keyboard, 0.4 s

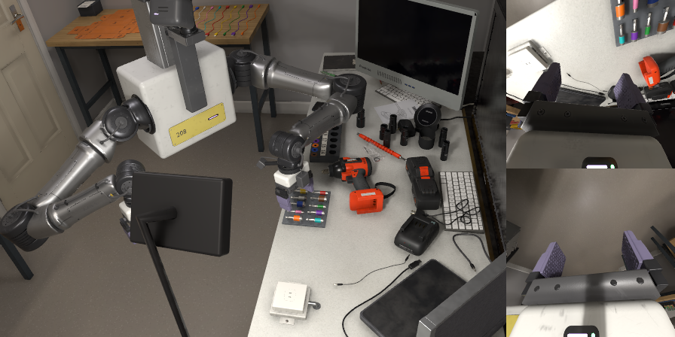R -389 869 880, 0 100 0, -79 0 -62, 94. L 18 900 987, 9 99 -6, 69 -2 72, 88. Base. Camera 1091, -7 62 78, 99 12 0

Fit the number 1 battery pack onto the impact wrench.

L> d87 f17 w38 k3 q5 l3
